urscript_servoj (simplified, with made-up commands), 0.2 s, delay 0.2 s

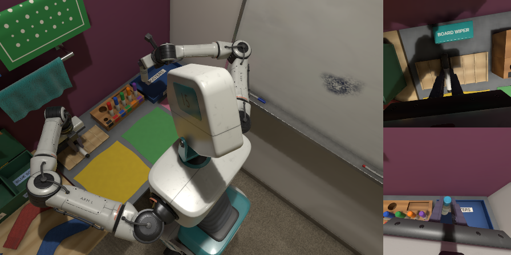R joints 118 56 -104 110 -112 73 -114, 596 -287 955, 70 -10 -71, -14 -99 0, 23. L joints 102 25 -111 70 -74 79 41, 569 174 774, 0 0 -100, 0 -100 0, 17. Torso joints 207. Base. Camera -83 300 1799, 27 -46 -85, -78 -62 8
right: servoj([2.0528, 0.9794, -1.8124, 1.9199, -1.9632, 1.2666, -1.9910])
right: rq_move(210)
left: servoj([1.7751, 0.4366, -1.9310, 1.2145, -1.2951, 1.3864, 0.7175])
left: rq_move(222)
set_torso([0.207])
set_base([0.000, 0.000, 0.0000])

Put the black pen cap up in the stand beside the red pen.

right: servoj([2.0534, 0.9797, -1.8121, 1.9212, -1.9637, 1.2671, -1.9903])
right: rq_move(255)
left: servoj([1.8353, 0.4753, -1.9227, 1.3080, -1.3145, 1.3883, 0.7735])
left: rq_move(255)
